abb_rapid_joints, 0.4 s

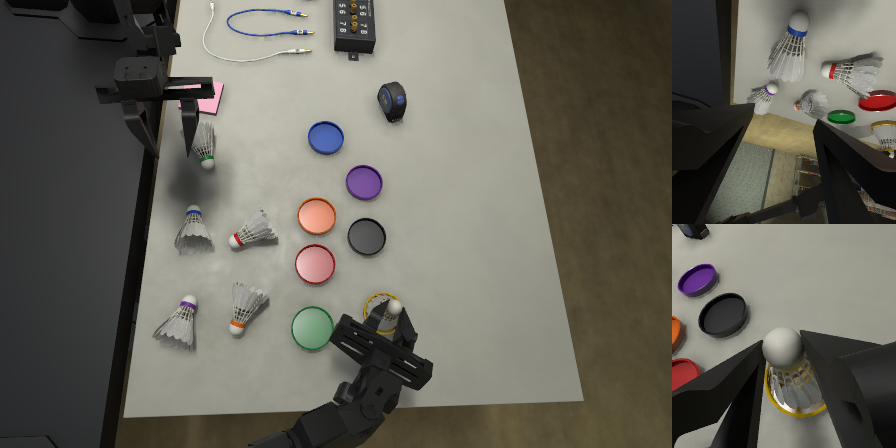R joints 15 39 77 64 40 92, 627 -195 86, 39 71 -59, 87 -49 -1, 25. L joints 57 4 109 34 32 -49, 274 37 168, 9 -67 -74, 99 13 0, 42. Camera 447 -269 737, 13 32 -94, 99 -2 13
T_ROB_R: MoveAbsJ [15.1,38.8,77.0,63.6,40.3,92.1], vmax, fine, tool0;
T_ROB_R: g_MoveTo 24.9;
T_ROB_L: MoveAbsJ [56.5,3.8,109.1,33.9,32.1,-49.3], vmax, fine, tool0;
T_ROB_L: g_MoveTo 42.0;

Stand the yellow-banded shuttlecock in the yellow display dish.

T_ROB_R: MoveAbsJ [15.0,39.5,77.3,64.8,40.0,90.8], vmax, fine, tool0;
T_ROB_R: g_MoveTo 21.8;
T_ROB_L: g_MoveTo 41.7;
